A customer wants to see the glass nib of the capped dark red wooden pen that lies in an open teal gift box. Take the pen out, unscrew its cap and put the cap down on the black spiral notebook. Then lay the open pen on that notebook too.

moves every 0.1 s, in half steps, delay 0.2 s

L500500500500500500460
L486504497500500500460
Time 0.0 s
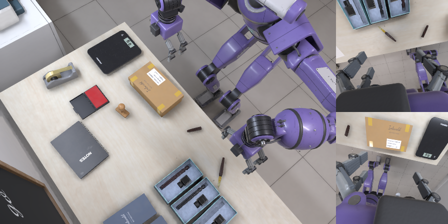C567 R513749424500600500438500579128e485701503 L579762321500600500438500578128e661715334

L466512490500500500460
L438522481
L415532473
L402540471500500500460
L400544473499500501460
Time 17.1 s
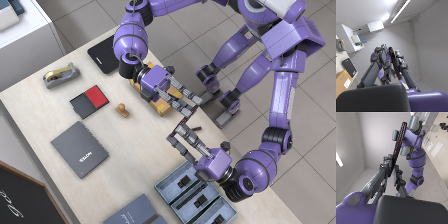C567 R530709340577489437508599492012e487745458 L523710320426468559526405481014e621771335

R500502500501500501500 L499502501
R498510504507500510500 L497512506496500493500
R498524510515498519500 L495522513488500484500
R497536520523498530500 L492534521480502475500
R495546524533498541500 L489546527474502469500e526460484
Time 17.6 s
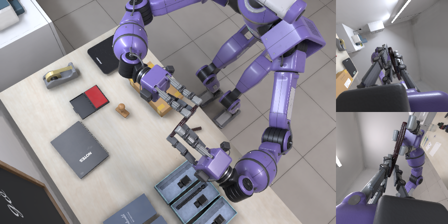C567 R530711340577495437504600496012e486741460 L522712320425472560522404483013e623770334

R492550527537498545500 L486550529474500467500e529456484
R493550525537498545500 L488552531473500465500
R493550525537498545500 L486552529471500466500
R492552524537496545500 L485552531471500466500
R492550524535496544500e520428484 L485552531471500466500
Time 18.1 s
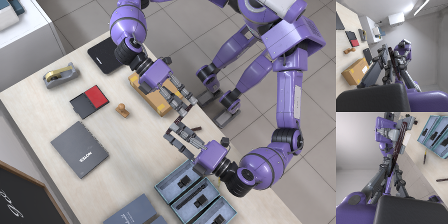C567 R528722347572537442471593523012e484723464 L520723327423504564497400503013e628761331

R495550524534498545500 L488552531471500466500
R496550523535498546500 L486552532473500465500
R496552523537496545500 L485554531473500465500
R495552521535496544500 L486554529471500466500
R497552520533496544500 L486552529473500468500
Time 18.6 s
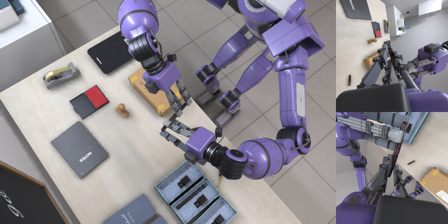C567 R525736354548579463438561549012e490705459 L517737335431544558467410529013e627750328

R497540517527498535500 L488542525480500475500
R498528513520498525500e528476471 L491532520486500483500
R500514506509498513500 L494518511493500490500
R500504500
hold
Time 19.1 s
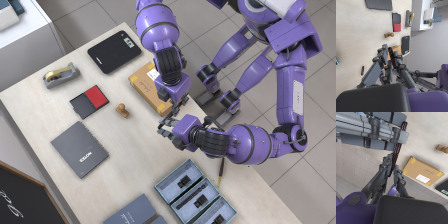C567 R524749359517598491422519560012e499695448 L513750342448572546446430547013e619743328

R501498499
L499502501500498500514
hold
hold
hold
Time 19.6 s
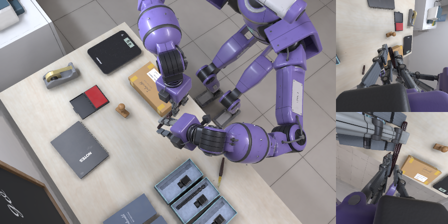C567 R524749360516598491422518560012e499695448 L513750342448572545445431547013e619743328

R501498499499500499500 L500496497500500503500
R502484493491500487500 L505482490508500512500
R503468486478500474500 L509466480516500520500
R505448476465502456500 L514448471527500532500
R507434469455502443500 L515434464534498542500e541534503
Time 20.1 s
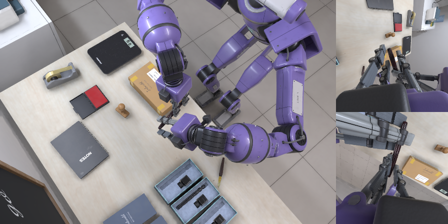C567 R525747359520597488423523559012e498696449 L513749341445569547447428545027e621744328

R507428466450502437500 L517430460537498545500
R511428465448502436500 L517426457538498547500
R511430465448502436500e469588532 L516428458539498548500
R510430464448502436500 L517428460539498548500
R511430462448502436500 L515428461539498548500
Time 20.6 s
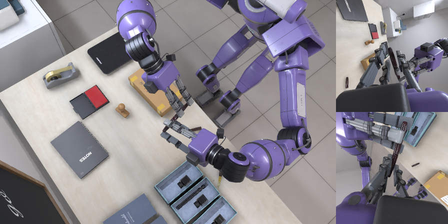C567 R527728350564559450454581536012e486716462 L518729330425523562483403516027e629757330

R514434462450502437500 L513430461537500545500
R511446468459502448500 L511444468531500536500
R506462478470502462500 L509458478523500528500
R505478490484502480500 L505478490512500516500
L501492499
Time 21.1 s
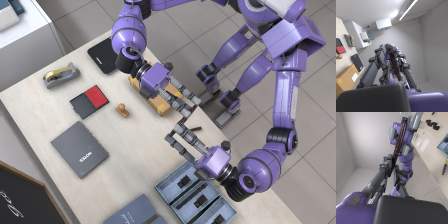C567 R530711340578496437502600497012e487743458 L522712320425474560521403484027e622769334

L500498500501500501500
L500500500
hold
hold
L499500501500500500480
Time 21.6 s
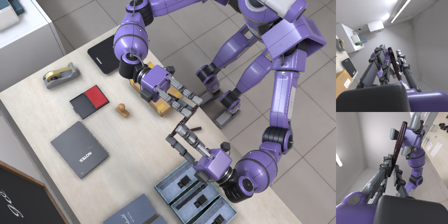C567 R530709340577489437508599492012e487745458 L523710319426468559525405481027e621770335

hold
L500500500
hold
R501500499499500499500
hold
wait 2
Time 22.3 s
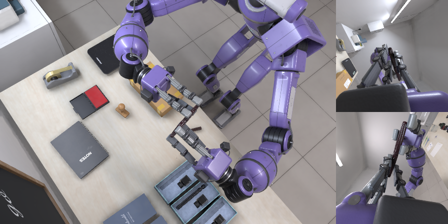C567 R530709340577489437508599492012e487745458 L522710320426468559525405481013e621770335

R498506504505500506500 L498506504497500497500
R495516510511498515500e487460515 L497516511492500488500
R494526517520498525500e484440521 L492530518485500481500
R492540521529498536500e487422521 L491542525478502474500
R493546525534498542500e492412518 L489548529474502467500
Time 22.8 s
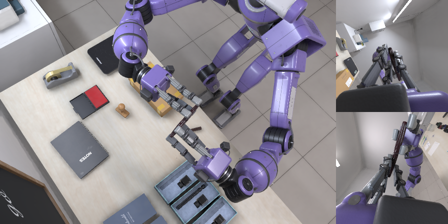C567 R530712341578497437502600498012e485739461 L522713321424475560520403485013e623768334

R492548527537498545500 L489552529470500465500
R493548525535498546500 L488552531471500466500
R492550524535498546500 L486552529473502465500
R492550524537498545500 L486552529473502465500
R492550524535498544500 L486552532471500466500
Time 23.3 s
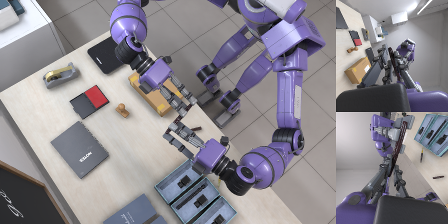C567 R527723348571542444467591526012e485720464 L519725328423508563494400506013e628760331

R494550522534498545500e526436473 L488552531471500466500
R495550521534498545500e531440468 L488552531471500466500
R495550521537498545500e537446460 L488554531474500467500
R495552521537498545500 L486556532474500467500
R495546518530496541500 L486548526476500471500
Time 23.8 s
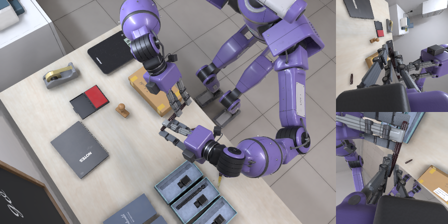C567 R525737355545582466435557551012e491703458 L516739336433548557464412531013e626749328

R497536514522498532500 L488538522482500478500
R497520508514498517500 L492524515489500485500
R501508501504498507500
hold
R501498499
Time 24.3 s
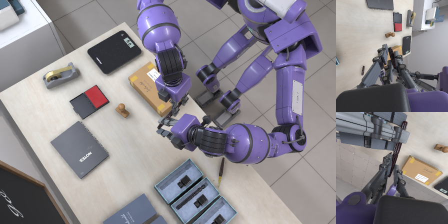C567 R524748360517598491422519560012e499696448 L513750342448572546445430547013e619743328

L500500503
L499502501500500500514
L499502501
hold
hold
hold
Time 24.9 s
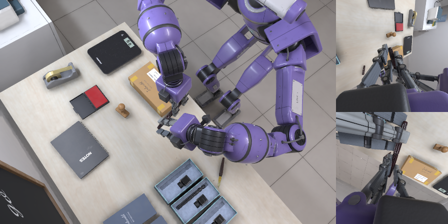C567 R524749360516598491422518560012e499696448 L513750342448572545445431547013e619743328

hold
R502492496496500493500 L502490496504500507500
R503476489485500481500 L506476486512500516500
R505458479473502465500 L511458476522498526500
R508440473461502449500e457542551 L515440467531498536500
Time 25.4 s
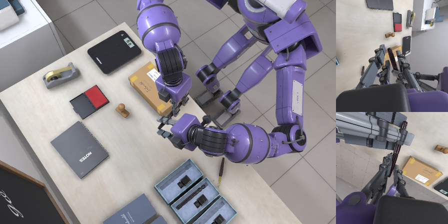C567 R525746358522596485423526558012e497697450 L514748341444567548449426544027e621745328

R508430468451502439500e453558558 L517430460535498544500
R507428466448502436500 L516428458538498547500
R508430465448502436500 L517428460538500547500
R510430464448502436500 L516428458539500548500
R513430464448502436500 L516428458539498548500
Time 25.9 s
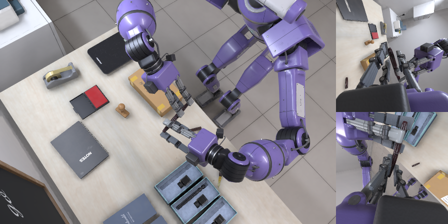C567 R527728350564558450454581536012e486713462 L518730331425523562483403516027e628756329

R514430462448502436500e496616493 L514428459539498548500
R512438466455502443500 L514434465534498542500
R509454472466502455500 L511450473527498532500
R508472482477502470500 L506470483518500522500
R504488493 L502488493
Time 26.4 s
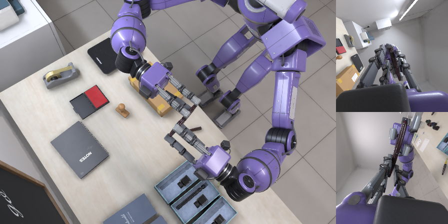C567 R530712341578501437499600500012e485736461 L522713321424477561519403486027e624767333

L500496500503500503500
hold
R503500500
hold
L500500500500500500480
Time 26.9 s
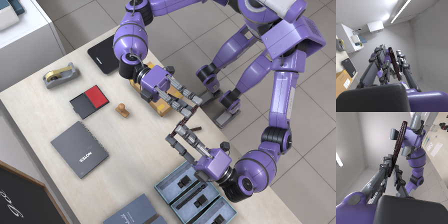C567 R530709340577489437508599492012e487744458 L522710320426468559525405481027e621771335

hold
hold
hold
hold
hold
R500502500 L499502501499500499500
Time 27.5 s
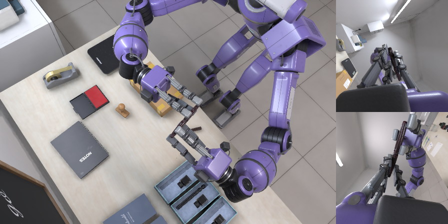C567 R530709340577489437509599493012e487744458 L522710320426468559525405481013e621771335

R497510506505500509500 L497512506493500493500
R495520513515500519500 L495522513488500487500
R495532521524498532500 L492534521481500477500
R493544525533498541500 L489546527474502469500e529458481
R492548527535498544500e495406515 L488552528471502466500
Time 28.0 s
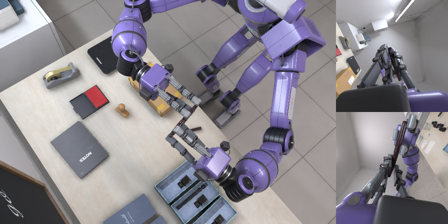C567 R529713341577501437499600500012e486741460 L522714321424477561518403486013e622769334

R492550527537498545500 L488552528473500465500
R493548525537498545500 L488552528473500465500
R493550525537498545500 L486554529471500466500
R492550524534498545500 L486552529471500466500
R493550525534496545500 L486552529471500466500
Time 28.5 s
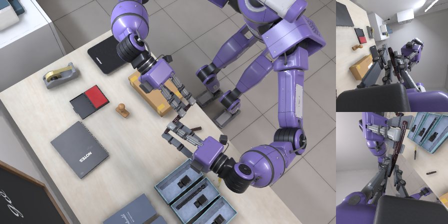C567 R527726349567552447460586532012e485718463 L519728329424517563488401511013e628758330

R495550524535496544500e529440470 L486552529471500466500
R496550523535498544500e534442463 L488552528473500468500
R496550523535498544500e538448456 L488552528474500467500
R496548523534498542500 L486550529474500469500
R495542518527498535500 L488544525480500475500
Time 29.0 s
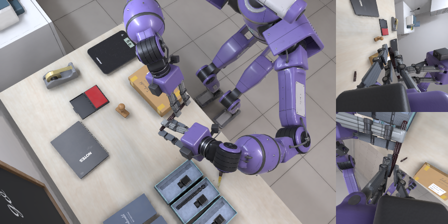C567 R525742356535590475429543556012e494699454 L515743338438558553456419538013e624746328

R498530513519498526500 L491532517485500484500
R500514506509498513500 L495516510492500491500
hold
L499500501
hold
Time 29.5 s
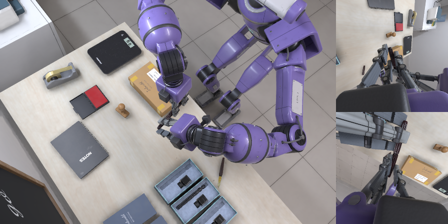C567 R524749359516598491422518560012e499695448 L513750342448572546445431547013e619743328

L499502501500500500514
hold
hold
hold
hold
hold
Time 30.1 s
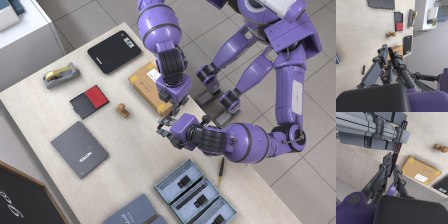C567 R524748359516598490422519560012e499695448 L513750342448572546445431547016e619743328

R499500499499500499500 L500496497500500503500
R502486493491500487500 L505482490507500510500
R503468486478502474500 L511464479516498520500
R506448478466502458500 L515446469527498532500
R508434471455502443500 L517434462534498542500
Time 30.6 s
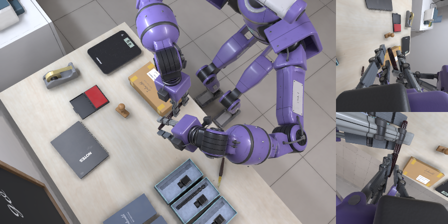C567 R525745357525595482425531558012e496697451 L514747340443565549450424543027e622745328

R507428466450502437500e454566554 L517430460538498547500
R508428465450502437500 L516428458539500548500
R511428465450502437500 L516428458539500548500e504552513
R513430464448502436500 L516428458538498547500
R513430464448502436500 L515428461538498547500
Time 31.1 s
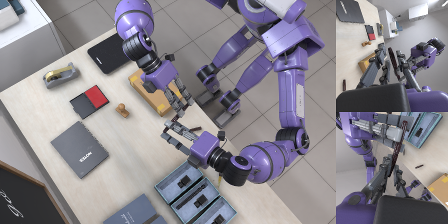C567 R527728350564559450453581536012e487710461 L518729330425523562483403515027e628754329

R513436464450502437500 L514432462538498547500
R508446468459502448500 L511446468533498538500
R508462476470502462500 L508460476523500528500
R506478489484502480500 L506476489512500516500e476524512
R503494497493500493500
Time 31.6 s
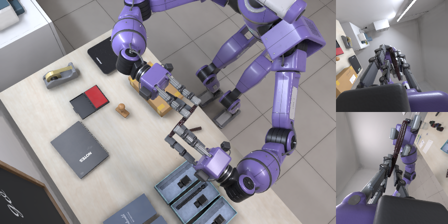C567 R530710340577493437505600495012e486742459 L522712319425471560523404483027e622769334

hold
hold
hold
hold
L499500501500500500480
hold
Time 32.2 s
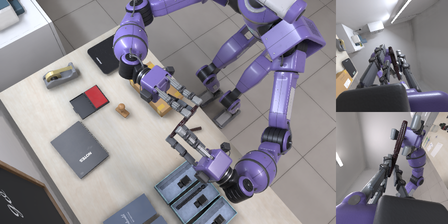C567 R530709340577488437508599492012e487745458 L523711319426468559525405481027e621771335

L500500500
hold
hold
hold
R500506503504500504500 L498506504497500497500
R498516510511500515500e490464515 L495516510490502490500
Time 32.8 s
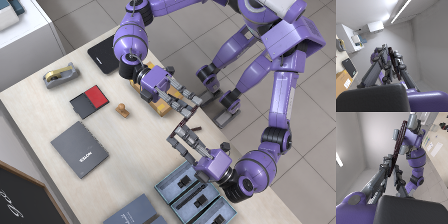C567 R530709340577488437508599492012e487745458 L522710319426468559525405481013e621771335

R498528518519498526500e485440522 L494528517485502481500
R495538524529498536500e486420524 L489540524478500474500
R495548527534498542500e492412518 L489550527474500467500
R493548528535498544500 L488550528473500465500
R495550527537496545500 L486552529470500465500
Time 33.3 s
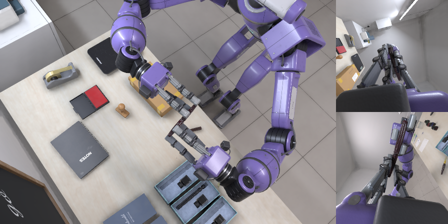C567 R529717344576516437487599510012e484729464 L521718323423488563510401493013e625765332

R493550525537496545500 L486552529470500465500
R495550524537498545500 L485552528473500465500
R495550524537498545500 L486552529473500465500
R495550524537496545500e529434470 L486552529471500466500
R496552525535496544500 L485552528473500468500
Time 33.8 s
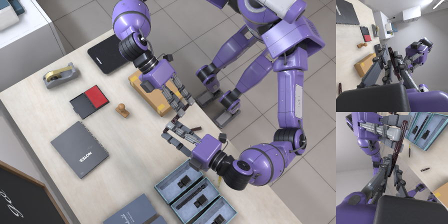C567 R526730351560564453450576540012e488709461 L518732331427529562478404519013e627754329

R498552527534498545500 L482552528473500468500
R499552525535496544500 L482554528473500468500
R501546524533496538500 L485546522476498471500
R499536517524498532500 L488536519481500477500
R501522510515498522500 L491522514488500487500
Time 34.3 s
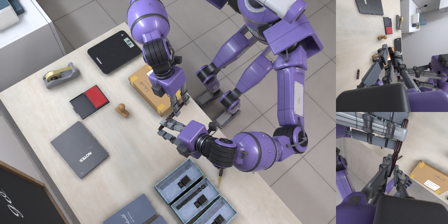C567 R525744358528594481426534558012e496697452 L514746339442564551452423542013e621745328

hold
R501500499 L499502501
L500500500500500500500
hold
hold
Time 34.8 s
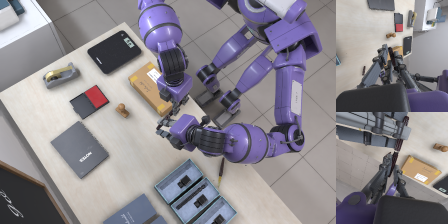C567 R524748360516598491422518560012e499695448 L513750341448572545445431547013e618744328

R507500507e500492506 L493502496
R514500515e497490514 L486502488
R519498520e495492513 L481502480
R520498525e494492517 L480502475
R522498526 L480502475
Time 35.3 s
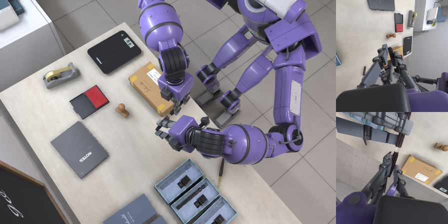C567 R526749361515598490422518560012e499694450 L511750339448572546445431547013e616744328

R519500526 L480502475500498500500
R506502524501502499500 L475504477499488499500
R493504525500508500500 L471512481499476496500
R484506526497516500500 L459522486499464493500e497494500
R475510529494524500500 L447530490499456493500
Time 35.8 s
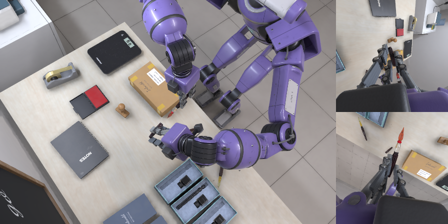C567 R531748368516598490422519560012e497692455 L506751333447573544443431545013e610743329

R463516534492536500500 L441534492497452491500
R455520537490544501500 L436540496497450491500
R451522538489546502500e482494574 L434542499499450493500
R448524538489546502500e485496574 L433544502500452492500
R447524534487544501500e486504567 L432546503499452490500
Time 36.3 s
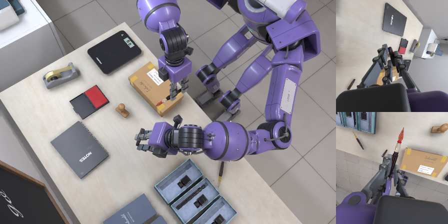C567 R521753377510597478445523580012e490692474 L489761330440578517423438516013e603743331

R445524532489544500500e489506562 L429550506497450491500
R445526532490546501500e492504556 L428554507497450491500
R447524531489546502500 L429556506497450491500
R447524531489546502500 L428560507497450491500
R445524529489546502500 L426566509497452491500
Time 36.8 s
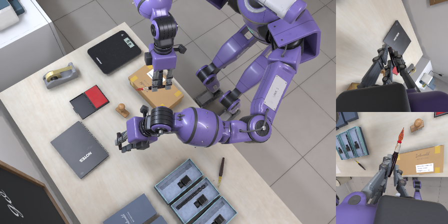C567 R508759386498594467479532593012e488693487 L472773331445583493419444483013e588744337

R448524527490544501500 L427572510497454491500
R452522525490542501500 L432576509499456493500
R452520525489542502500e501504527 L445574508497470497500
R451522527489544502500 L459568509496486498500
R454522524489546502500 L476556503
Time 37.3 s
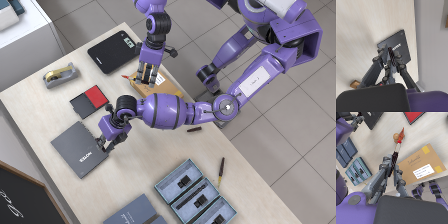C567 R492766394479590462521542588012e487696500 L451793333462587470430452447013e557745364

R454522524489546502500 L487540501
R454520521489546502500 L497524500
R457520521490546501500 L499510501
R467516517490542501500e497504494
R476512512490534501500e499502490
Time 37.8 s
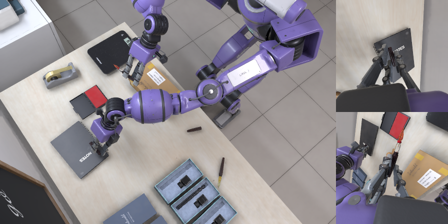C567 R479772401462585465555552566012e486699503 L447805334463587468432451446013e552747372

R487504507493526501500e499500490
R493502504496518501500
R499500501499510501500
R499502501
R500500500
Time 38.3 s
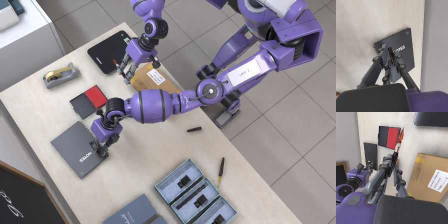C567 R475774403452583470569556546012e485700500 L447805334463587468432451446013e552747372

hold
hold
L500506500
L501518499
L501522499
L500520500
